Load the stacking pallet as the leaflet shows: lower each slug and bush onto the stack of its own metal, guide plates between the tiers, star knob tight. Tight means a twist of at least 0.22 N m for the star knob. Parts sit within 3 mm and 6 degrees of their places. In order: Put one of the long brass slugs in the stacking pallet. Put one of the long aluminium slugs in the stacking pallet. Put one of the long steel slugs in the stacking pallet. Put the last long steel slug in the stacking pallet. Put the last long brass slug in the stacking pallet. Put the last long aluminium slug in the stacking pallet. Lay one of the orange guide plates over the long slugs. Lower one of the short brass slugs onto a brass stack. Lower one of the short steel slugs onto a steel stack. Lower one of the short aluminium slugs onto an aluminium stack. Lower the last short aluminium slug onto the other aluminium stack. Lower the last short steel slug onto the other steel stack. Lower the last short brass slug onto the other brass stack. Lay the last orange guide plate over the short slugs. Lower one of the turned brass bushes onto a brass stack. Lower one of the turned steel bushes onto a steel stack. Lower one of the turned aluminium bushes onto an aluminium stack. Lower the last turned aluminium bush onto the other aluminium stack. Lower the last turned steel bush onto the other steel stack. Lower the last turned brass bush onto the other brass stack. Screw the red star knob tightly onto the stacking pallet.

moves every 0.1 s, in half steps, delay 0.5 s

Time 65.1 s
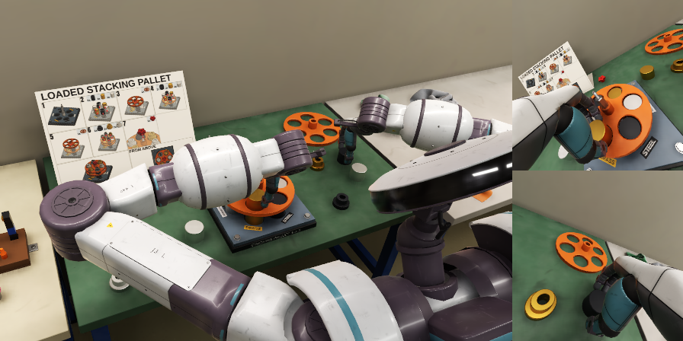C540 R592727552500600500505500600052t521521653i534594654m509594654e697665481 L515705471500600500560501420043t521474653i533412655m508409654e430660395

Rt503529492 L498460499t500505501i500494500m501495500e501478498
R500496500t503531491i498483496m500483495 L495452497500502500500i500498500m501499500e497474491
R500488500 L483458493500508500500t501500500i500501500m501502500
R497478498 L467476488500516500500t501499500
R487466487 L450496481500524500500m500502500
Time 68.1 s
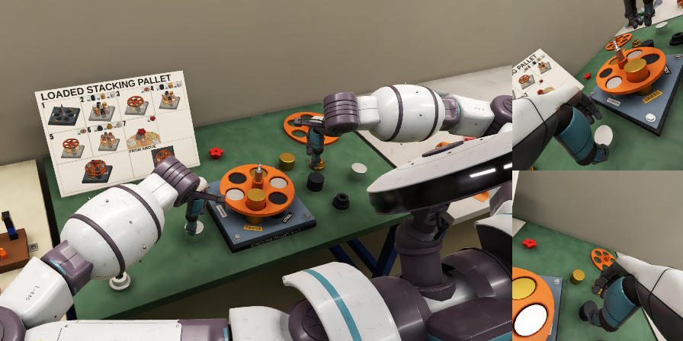C540 R557700510500600501505499600035t521530653i534586654m509586654e670652493 L474717457500600500496500400054t522479653i534405655m509405654e416666331

R517566518500500500500
R511550512
R504532505
R502518501500500500500
hold
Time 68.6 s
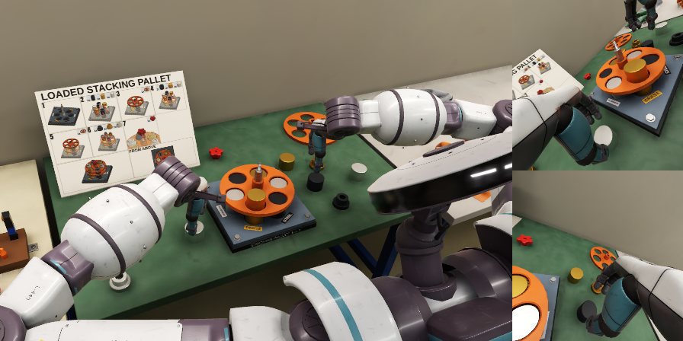C540 R560709514500600500505500600061t521517653i534599654m509599654e675658492 L474717457500600500496500400054t522479653i534405655m509405654e416666331

hold
hold
R500506500e503494499
R499514502
R499522502
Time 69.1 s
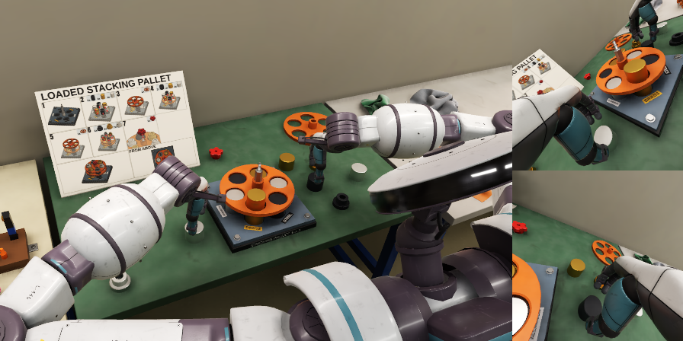C540 R562719516500600500505500600061t521517653i534599654m509599654e676662491 L474717457500600500496500400054t522479653i534405655m509405654e416666331

R500528500
R500528500
R500524500
R500516500
R500508500
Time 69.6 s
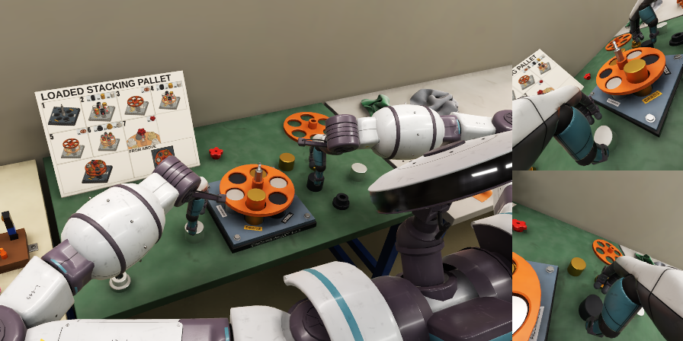C540 R562721516500600500505500600061t521517653i534599654m509599654e676662492 L474717457500600500496500400054t522479653i534405655m509405654e416665331

hold
hold
R500500500
hold
Rt500503500i500498500m500498500
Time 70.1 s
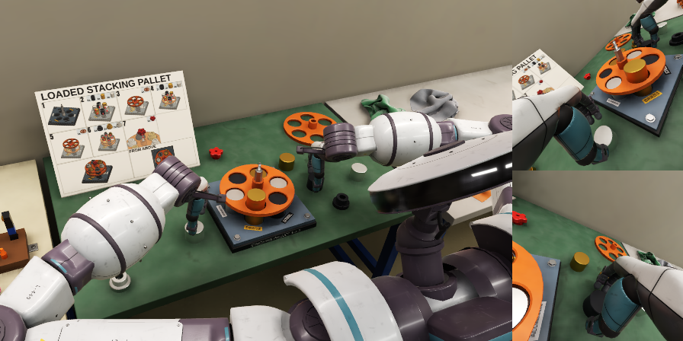C540 R562727516500600500505500600061t521517653i534599654m509599654e676665492 L474717457500600500496500400054t522479653i534405655m509405654e416665331

Rt500507500i500495500m500495500
Rt500510500i500492500m500492500
Rt500511500i500490500m500490500
Rt500505500i500493500m500494500
Rt501507499i500498500m500497499
Rt502519495i499493498m500492496
Rt503531491i498487497m500486495
R500498500m500485495
R500488500t502532491i498484497m499482495
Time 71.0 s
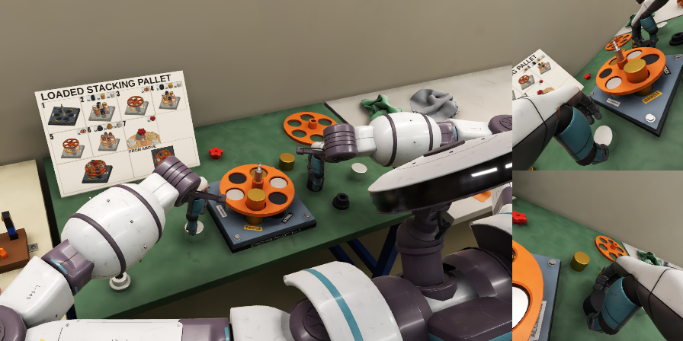C540 R562727516500600500505500600046t521526653i534591655m509591655e676665492 L474717457500600500496500400054t522479653i534405655m509405654e416665331

R498474499
R494450494
R487430484
R471416464
R457412450
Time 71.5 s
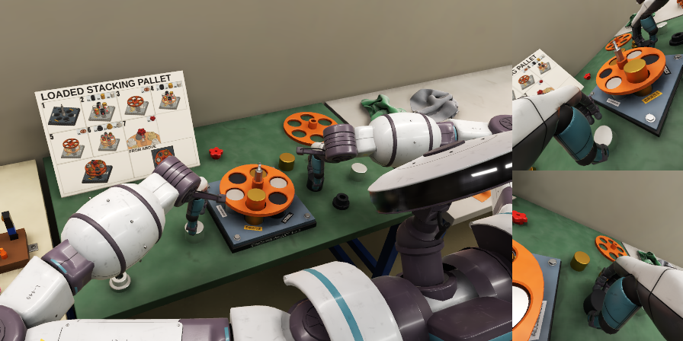C540 R562727516500600500505500600041t522529653i533589654m509591654e676665492 L474717457500600500496500400054t522479653i534405655m509405654e416665331

R446422437e433456518
R438436427e422434516
R431454420e410406509
R428470416e406388500
R430486417e404408496
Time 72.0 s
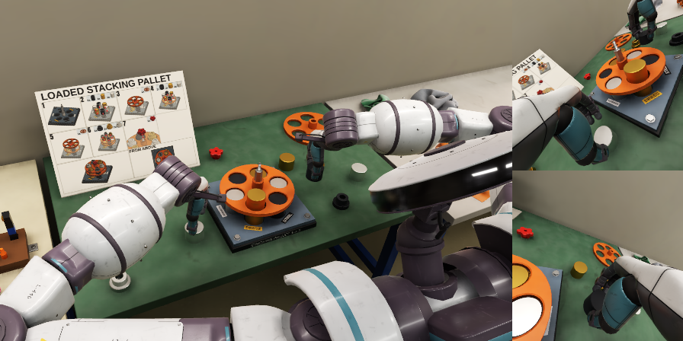C540 R557709509500600500505500600040t522528653i533588655m508590654e670657493 L475717457499600500496500400054t522479653i534405655m509405654e416665331

R435498421e401448497
R447506436e416454492
R460510452e439458491
R477510473e463482494
R492510490e486500500
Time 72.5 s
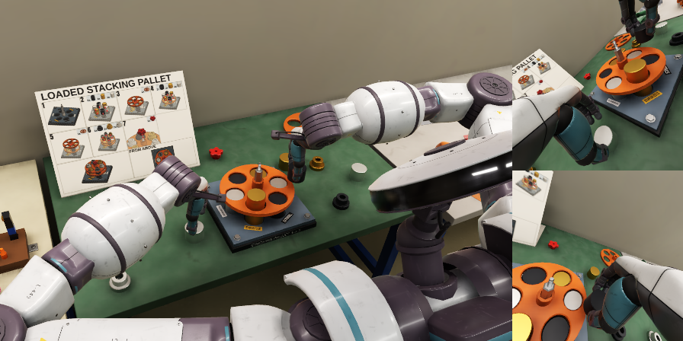C540 R539700489500600501505499600040t522528653i533588655m508590654e647635495 L474717457500600500496500400054t522479653i534405655m509405654e416666331

R500508500e499504502
R502502501e500502500
R501500498t501532490m501483494e500502500
hold
hold
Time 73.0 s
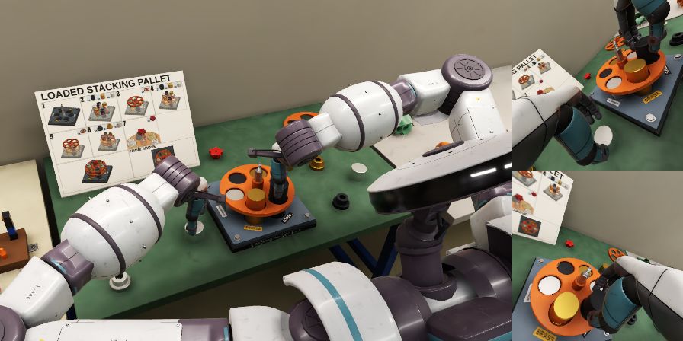C540 R529703478500600500505500600040t522528653i533588655m508590654e632628494 L474717457500600500496500400054t522479653i534405655m509405654e416666331

hold
Lt500502500i500498500m500498500
R500496500 L501504498t500504500i500496500m500496500
L499508497
R498498499 L498510499
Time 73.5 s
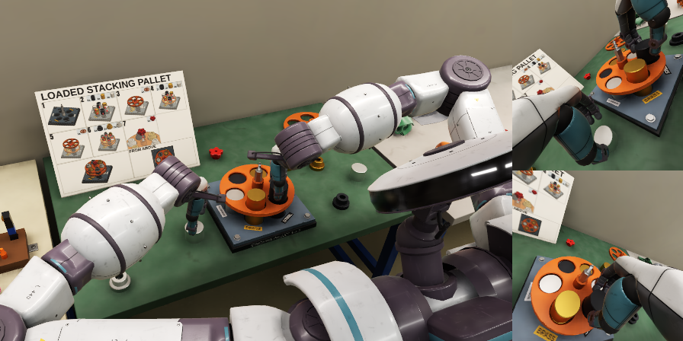C540 R529704478500600500505500600040t521528653i534588655m509590654e632629494 L474717457500600500496500400054t522479653i534405655m509405654e416665331

L498508499
R500500500 L498508499
R500500500 L501510498
R500502500 L501510498
R500502500 L500510500
R500502500 L500510500501500498500
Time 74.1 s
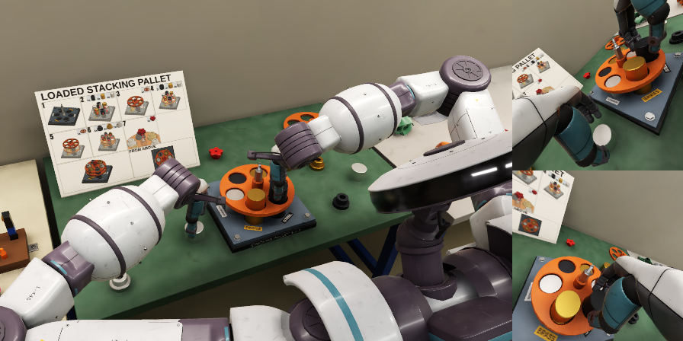C540 R529704478500600500505500600040t521528653i534588655m509590654e632629494 L474719457500600500496500400061t521483653i534401655m509401654e416666330

R501500498 L500510500
R501500498 L498508499
R500502500 L500508500
R500502500 L501510498
R500502500 L501510498
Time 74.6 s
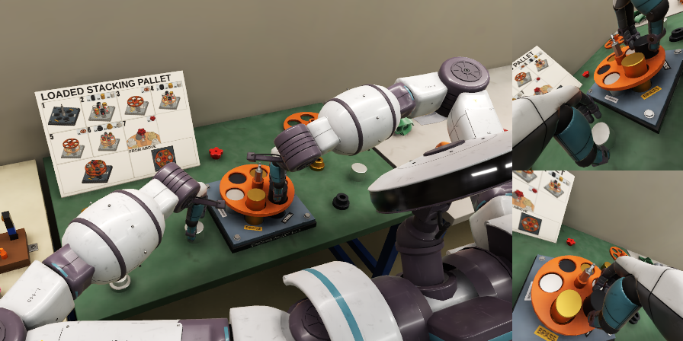C540 R529706478500600500505500600040t521528653i534588655m509590654e631630495 L474722457500600500495500400062t521483653i534401655m509401654e416667330

R500502500 L500510500
R500502500 L500510500
hold
hold
hold
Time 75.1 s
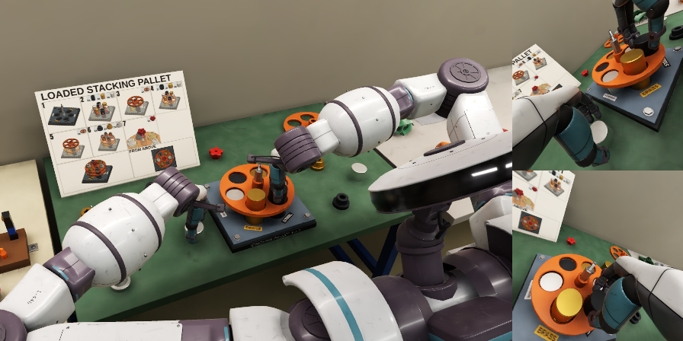C540 R529707478500600500505500600040t521528653i534588655m509590654e631631495 L474724457500600500495501400062t521483653i534401655m509401654e417667330

R500502500t501516497i499493499m500491498 Lt500495500i500503500m500504500
Rt500501500i500500501m500499500 Lt500492500i500507500m500507500
R500500500t500499500i500501500m500501500 Lt500489500i500510500m500510500
Lt500489500i500511500m500511500
R500500500t500500499i500501499m500501499 Lt500497500i500501500m500502500
R500496500t500500499i500501500m500501500 Lt501486497i499505499m500506498
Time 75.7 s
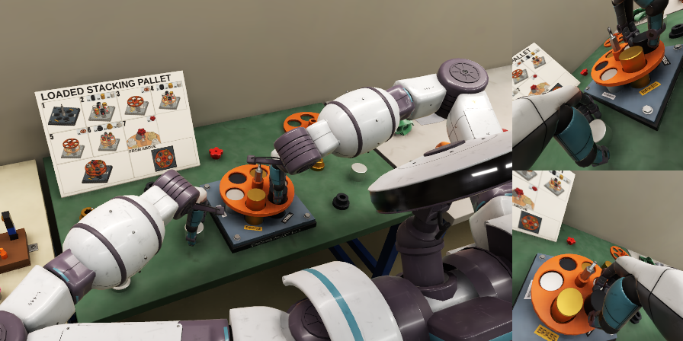C540 R529707478500600500505500600041t521528653i534588655m509590654e631631495 L474726457500600501495501400060t521482653i534401655m509401654e417668330

R501486498t500496500i500505500m500505500 Lt502473493i499511497m499511495
R501476498t500493500i500506500m500506500 Lt503468490i498515496m499515494
R500464500t500494501m500504500 L500500500t502470491m499515495
R502456501t500498501i500502500m500501500 L500498500t502468490i498517496m500518494
R514462512500496500500m500498500 L500488500m500518495
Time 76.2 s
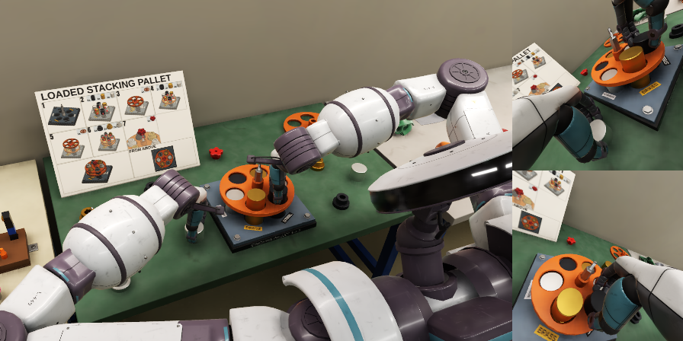C540 R529707478500600500505500600046t521525653i534590655m509593654e631631495 L474725457500600500495500400044t522474653i534410655m509409655e417668330

R528476523500490500500e551490496 L500476500
R551494539500484500500m500498500e583500495 L507454504
R570506554500480500500 L512434511
R582512564500478500500 L523418523
R587516568500476500500 L537412534e498474564
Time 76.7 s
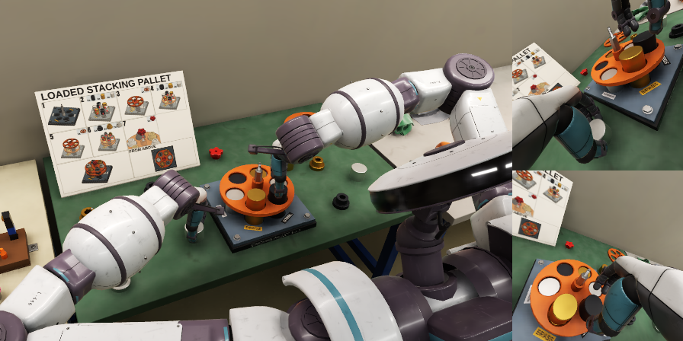C540 R530698479500600500504500600056t521520654i534596655m509597654e635627494 L474725457500600500495501400041t522472653i534411654m509410654e417668330

R588518570500476500500 L550418548497500501500
R590518570499474502500 L560432557
R589520572499474502500e632542453 L569462563
R588520570500476500500e623538449 L572484565
R589518569500476500500e609538445 L560504554
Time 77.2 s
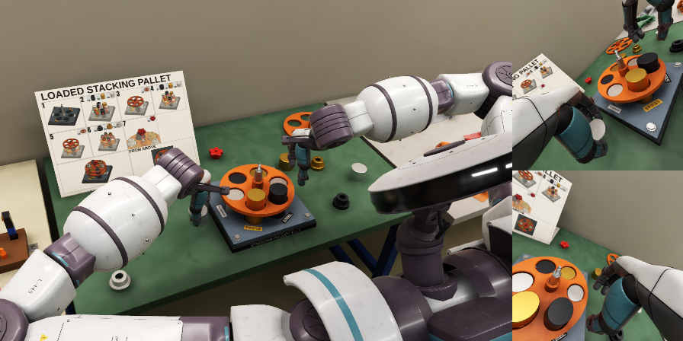C540 R548699493501600500485500599055t521520654i534596655m509595654e664632491 L479707461500600501496501400041t522472653i534411654m509410654e416664337

R589516569500474500500e601540442 L544512542
R587516568501474503500e593536439 L526516522
R585518567501476503500 L511512509
R580522563500478500500 L502510501
R570528557500480500500 L498508499
